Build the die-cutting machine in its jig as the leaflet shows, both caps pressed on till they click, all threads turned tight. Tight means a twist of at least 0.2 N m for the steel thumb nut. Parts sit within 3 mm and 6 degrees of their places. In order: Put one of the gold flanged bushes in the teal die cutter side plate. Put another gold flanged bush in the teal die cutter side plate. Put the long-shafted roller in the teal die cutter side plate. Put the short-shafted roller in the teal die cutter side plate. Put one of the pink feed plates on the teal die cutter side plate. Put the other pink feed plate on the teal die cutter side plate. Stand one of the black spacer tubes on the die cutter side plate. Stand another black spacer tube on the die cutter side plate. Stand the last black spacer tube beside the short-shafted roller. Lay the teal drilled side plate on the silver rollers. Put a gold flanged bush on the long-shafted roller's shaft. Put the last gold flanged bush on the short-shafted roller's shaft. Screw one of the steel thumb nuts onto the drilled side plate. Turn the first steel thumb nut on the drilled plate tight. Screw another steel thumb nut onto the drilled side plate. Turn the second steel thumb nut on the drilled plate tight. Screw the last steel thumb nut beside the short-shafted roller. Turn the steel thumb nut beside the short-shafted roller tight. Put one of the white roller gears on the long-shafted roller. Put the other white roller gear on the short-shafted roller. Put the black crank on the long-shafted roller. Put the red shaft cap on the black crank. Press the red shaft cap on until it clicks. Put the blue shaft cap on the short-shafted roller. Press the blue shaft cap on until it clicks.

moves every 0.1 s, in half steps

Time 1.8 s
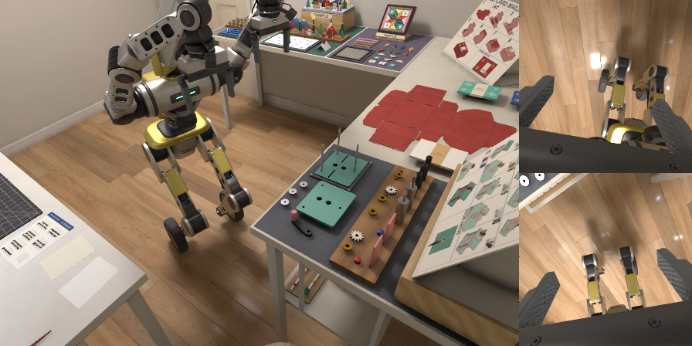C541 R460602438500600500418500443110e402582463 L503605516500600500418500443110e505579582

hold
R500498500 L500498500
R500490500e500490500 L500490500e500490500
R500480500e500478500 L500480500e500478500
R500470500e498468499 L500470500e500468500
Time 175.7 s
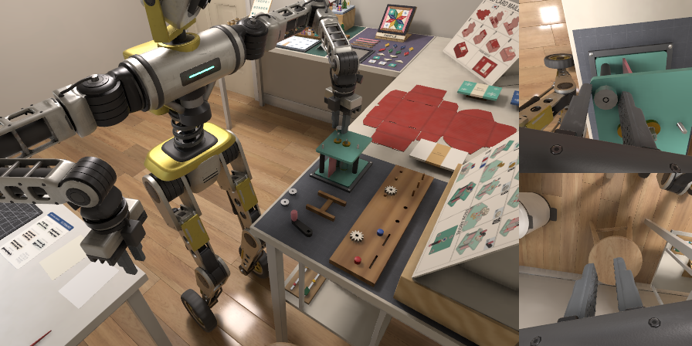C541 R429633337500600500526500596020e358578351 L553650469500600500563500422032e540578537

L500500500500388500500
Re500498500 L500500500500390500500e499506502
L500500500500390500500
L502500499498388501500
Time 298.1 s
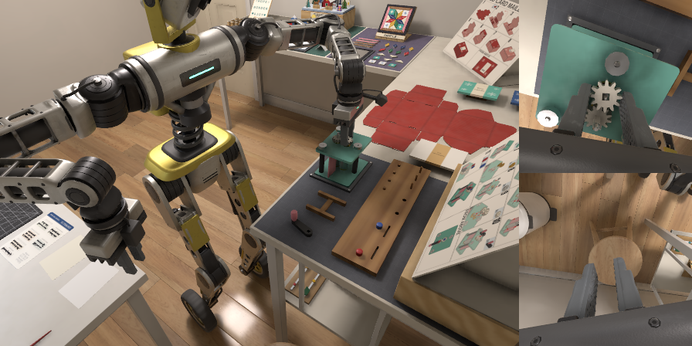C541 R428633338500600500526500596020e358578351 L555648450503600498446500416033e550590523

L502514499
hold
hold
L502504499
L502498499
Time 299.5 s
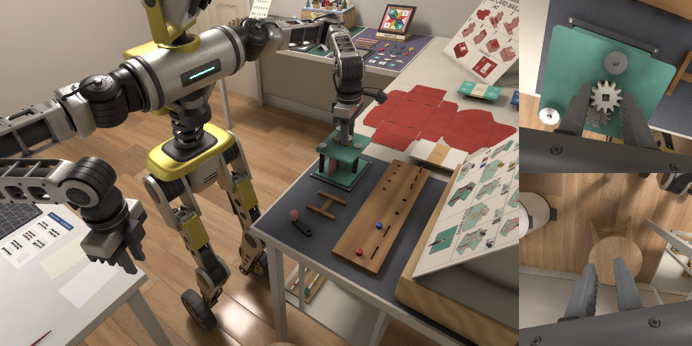C541 R429633337500600500526500596020e358578351 L555647450505600497445500416033e550589524

L502504499489502484500
L502504499489502484500
L500502500492502488500
L500504500496502493500
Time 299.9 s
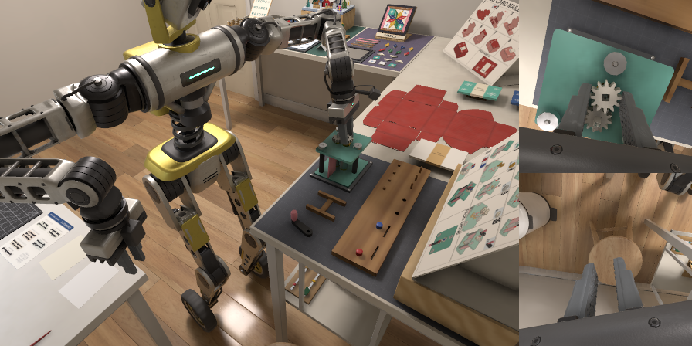C541 R429633338500600500526500596020e358578351 L555647450516598490444500417033e548586527

L502508499
L500510500500508500500
L500510500501524502500
L500510500501534502500
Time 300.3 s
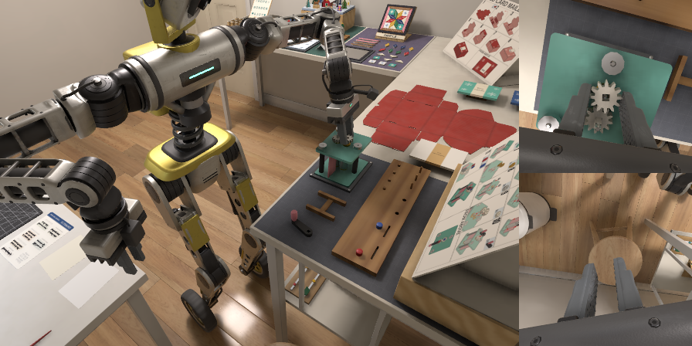C541 R428633337500600500526500596020e358578351 L555647450516598487438500422033e547585528

L501510502501536502500
L501510502
L502510501501492502500
L502510499501470502500
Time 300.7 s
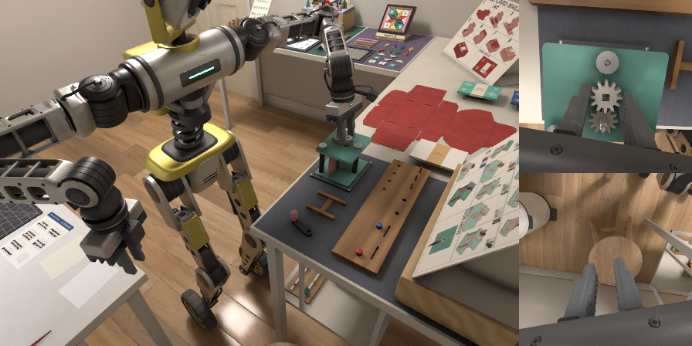C541 R428633338500600500526500596020e358578351 L555647450514598485429500430033e546584529

L500510500501464502500
L500510500501462502500
L501510502501462502500
L501510502502462499500
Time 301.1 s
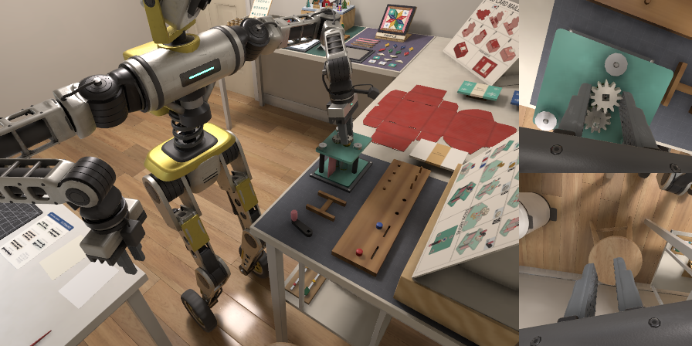C541 R428633338500600500526500596020e358578351 L555647450517598489450500413033e548586527

L500510500502462499500
L500510500501478502500
L500512500501508502500
L500512500501530502500
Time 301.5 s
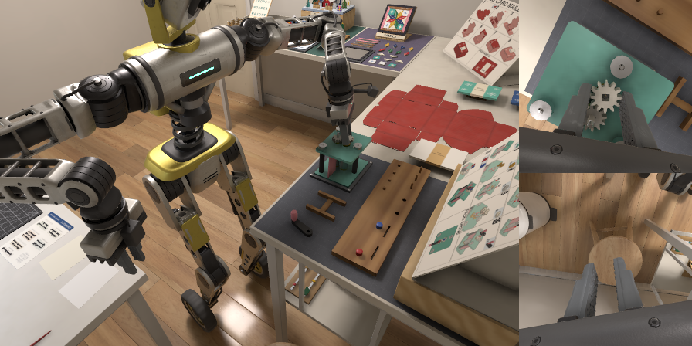C541 R428633337500600500526500596020e358578351 L555647450519598492462500408033e549588526

L500512500501536502500
L501514502501528502500
L501514502501514502500
L500518500
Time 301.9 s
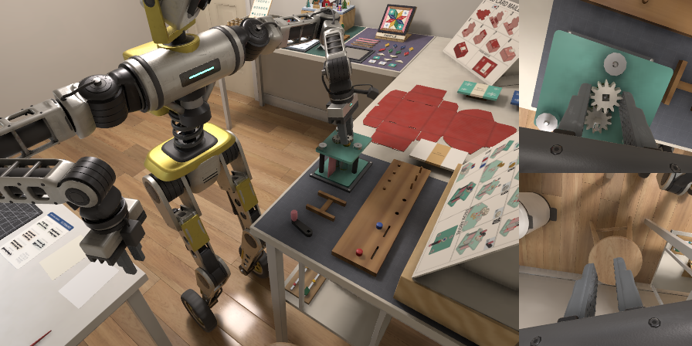C541 R428633338500600500526500596020e358578351 L555647450517598488444500417033e547586528

L500522500
L501524502
L502514499
hold
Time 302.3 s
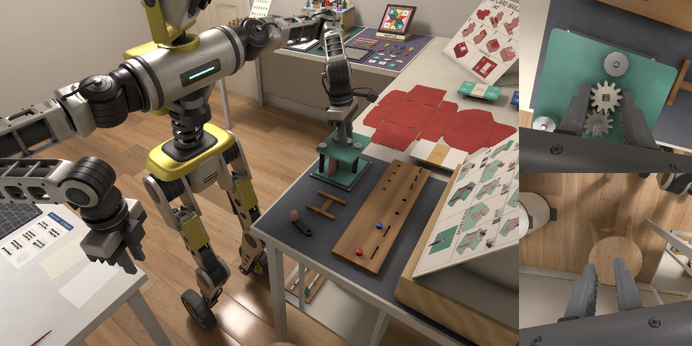C541 R428633338500600500526500596020e358578351 L555650450517598488444500417033e547587528

hold
L502500499
L502494499
L502486499
L499480498
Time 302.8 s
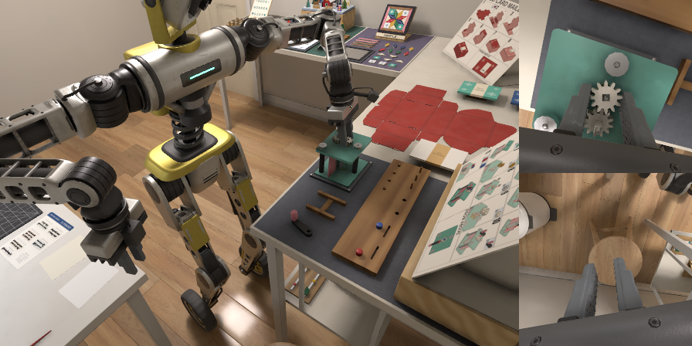C541 R429633337500600500526500596020e358578351 L555649450516598489444500417033e547586528

L500486500
hold
hold
L500500500
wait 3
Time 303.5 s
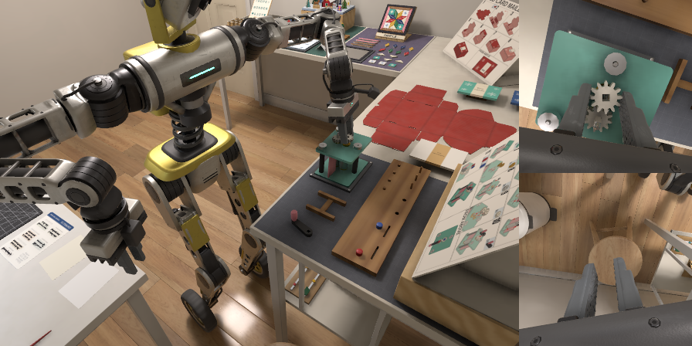C541 R429633337500600500526500596020e358578351 L555647450516598489444500417033e547586528

Le497514503
hold
Le496520501
hold
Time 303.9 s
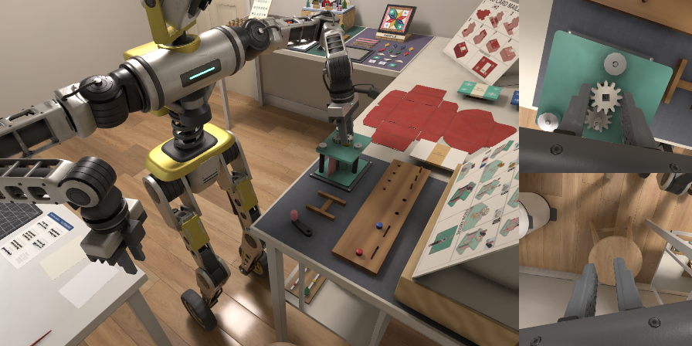C541 R429633337500600500526500596020e358578351 L555647450516598489444500417033e547589528

Le496522499
Le494528500
Le493530498
Le493532496
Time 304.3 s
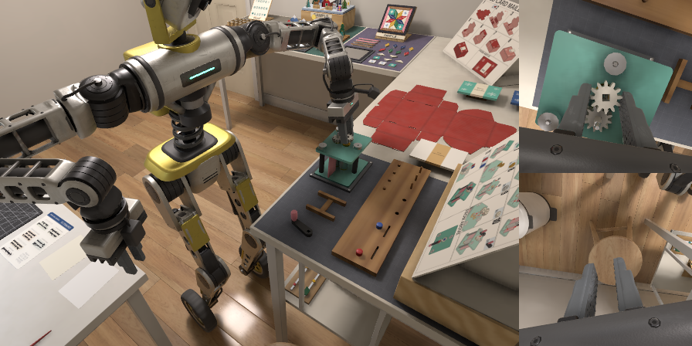C541 R429633337500600500526500596020e358578351 L555647450516598489444500417033e546594528

L500500500500502500500e490538494
L502502499497502497500e488526503
L502506499492504486500e493478519
L502508499486506479500
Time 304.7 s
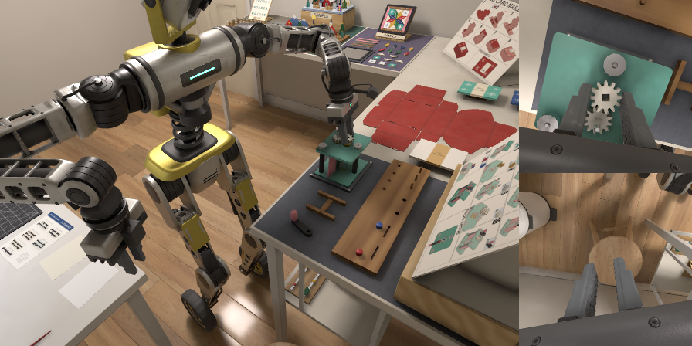C541 R429633337500600500526500596020e358578351 L555647450521597486443500418033e544597530

L499506498490506486500
L498508499497504497500
L499508498500514500500
L500508500501528502500
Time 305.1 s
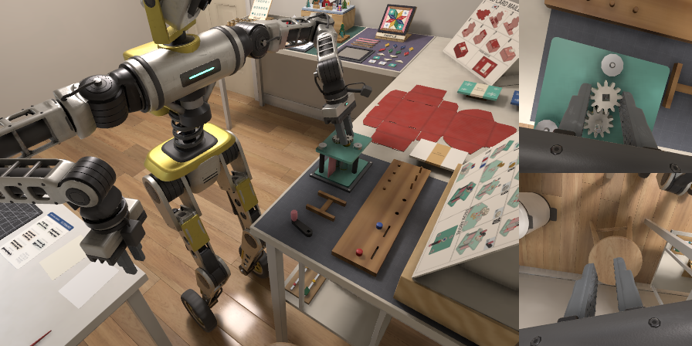C541 R429633338500600500526500596020e358578351 L555648450526594480440500420033e543589532

L500508500501534502500
L500508500501534502500
L500508500501534502500
L501508502501536502500
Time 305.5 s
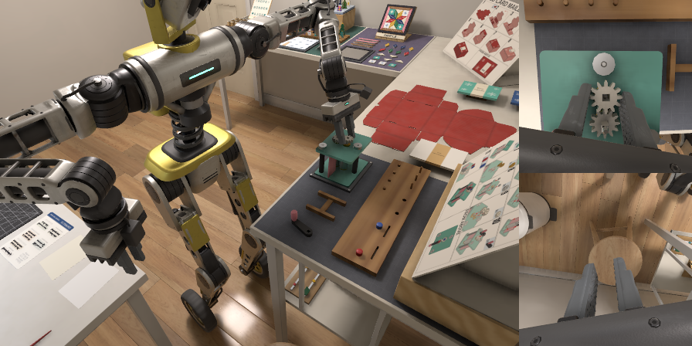C541 R428633338500600500526500596020e358578351 L555648449520595474420500440033e544577533

L501508502501536502500
L501508502500534500500e498466494
L502508499500534500500e499474498
L502510499501536502500e502484493
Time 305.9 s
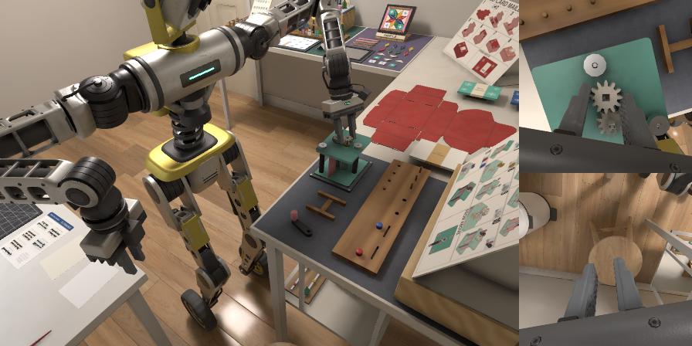C541 R428633338500600500526500596020e358578351 L555648449513594470407500463033e543568532

L502510501501536502500
L502510501500530500500e505472486
L502508501502504499500e505478488
L502508501502480501500e505498495
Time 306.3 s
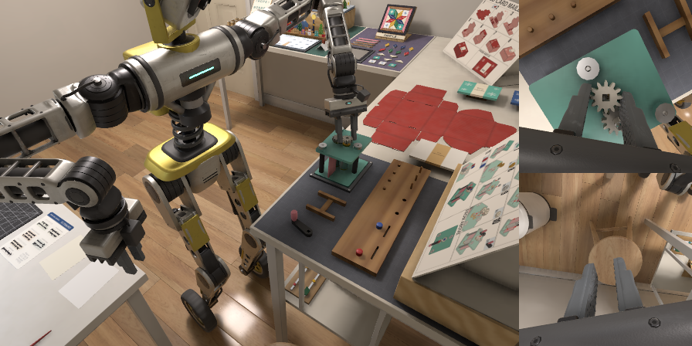C541 R428633338500600500526500596020e358578351 L555648449507595468402500480033e544562530

L502508501501466502500e504514499
L503508503500464500500e502522506
L503508503500464500500e502534506
L502508501501464502500e504538507
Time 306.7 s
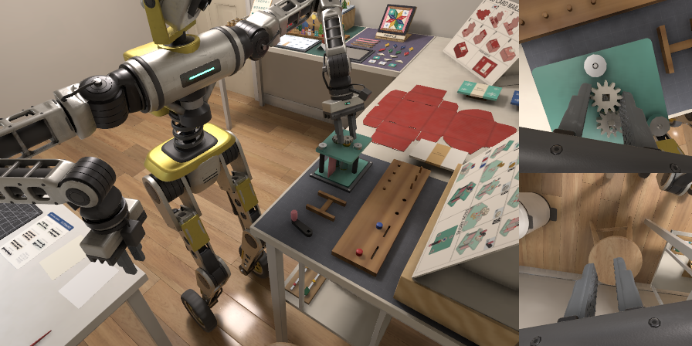C541 R428633337500600500526500596020e358578351 L555648449515594471410501457033e544565530

L501510502501464502500e504548507
L501510502501464502500e500570515
L501510502501462502500e489618522
L503510503501462502500e483638513
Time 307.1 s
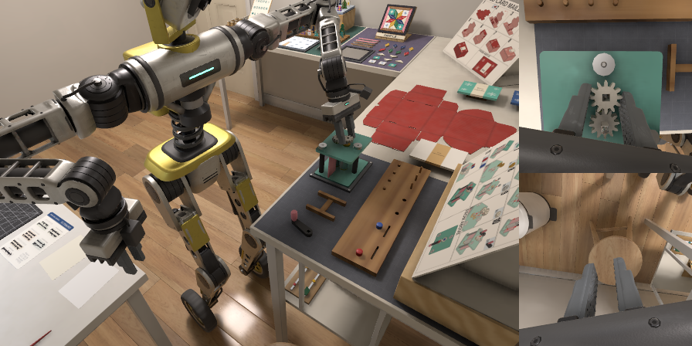C541 R428633337500600500526500596020e358578351 L555648449521595475422501438033e544579533

L501510504501464502500e484616500
L501510502501464502500
L500508500501462502500
L501508502501464502500
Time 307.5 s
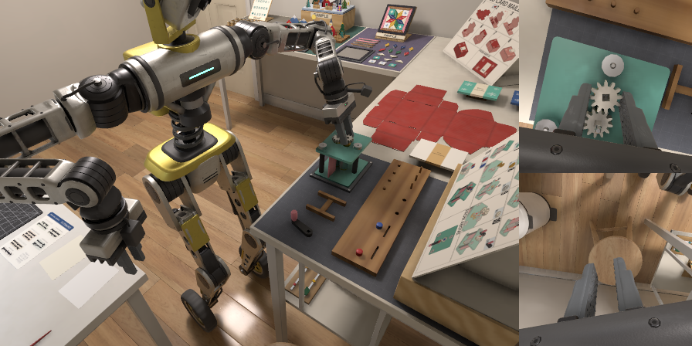C541 R428633337500600500526500596020e358578351 L555648450527594482444500417033e542598532

L501508502501464502500
L500508500501464502500
L500508500501464502500
L500508500501464502500
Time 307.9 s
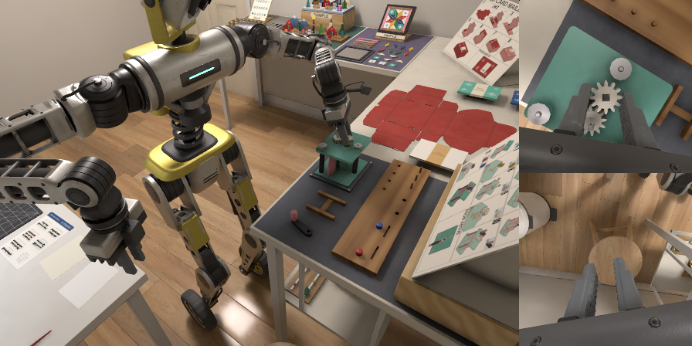C541 R429633337500600500526500596020e358578351 L555648450531594489467500406033e542607527

L498508501501464502500
L500508500501464502500e508518475
L500508500501464502500e514506475
L500508500501464502500e515504477
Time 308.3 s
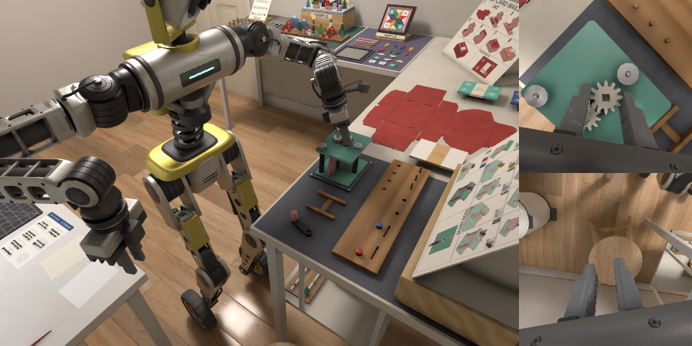C541 R429633338500600500526500596020e358578351 L555648450533594498493500400033e543611522

L500508500501464502500e513504478
L500510500501470502500e511500480
L498510499501494502500e510482499
L498512499501520502500e509462516
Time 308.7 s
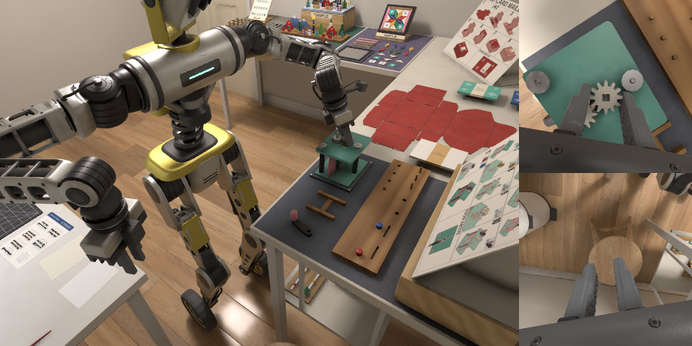C541 R429633338500600500526500596020e358578351 L556648450533594503510500401033e546610519

L498512499501532502500
L499512498501534502500
L500512500501536504500
L500512500501536504500
